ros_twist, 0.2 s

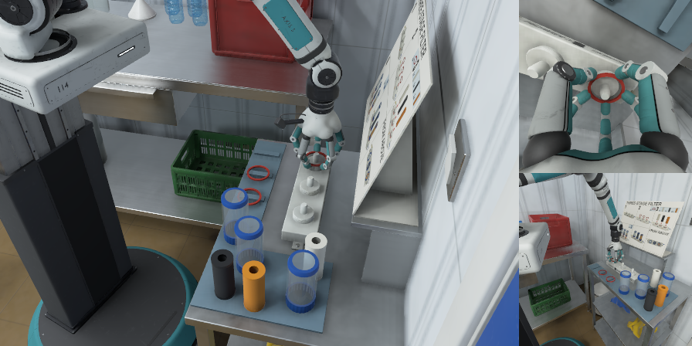R 569 326 58, 0 0 -100, 25 97 0, 54, tips 0 -34 146, 35 -11 146, 21 29 146, -20 28 146, -32 -11 146. Base. Camera 920 -559 807, -39 66 -65, 86 50 -1

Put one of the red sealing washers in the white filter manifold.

twist: {linear: {x: 0.000, y: -0.005, z: -0.014}, angular: {x: 0.00, y: 0.00, z: 0.00}}
gripper: {position: 0.039}
thumb: {thumb_x: 0.000, thumb_y: 0.000, thumb_z: 0.000}
index: {index_x: 0.000, index_y: 0.000, index_z: 0.000}
middle: {middle_x: 0.000, middle_y: 0.000, middle_z: 0.000}
ring: {ring_x: 0.000, ring_y: 0.000, ring_z: 0.000}
little: {little_x: 0.000, little_y: 0.000, little_z: 0.000}
cmd_vel: {linear: {x: 0.000, y: 0.000}, angular: {z: 0.00}}
